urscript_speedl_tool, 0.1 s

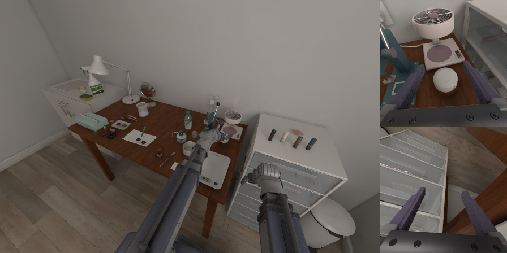R 319 698 397, 9 94 33, -98 3 17, 76. L 216 583 675, 56 46 70, 78 0 -62, 80. Camera 1434, 0 62 78, 100 0 0

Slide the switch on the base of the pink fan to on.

speedl(in_tool([0.000, 0.000, 0.000, 0.00, 0.00, 0.00]), a=5) # right
rq_move(13) # right
speedl(in_tool([0.022, 0.022, 0.031, 0.01, 0.02, 0.02]), a=5) # left
rq_move(1) # left
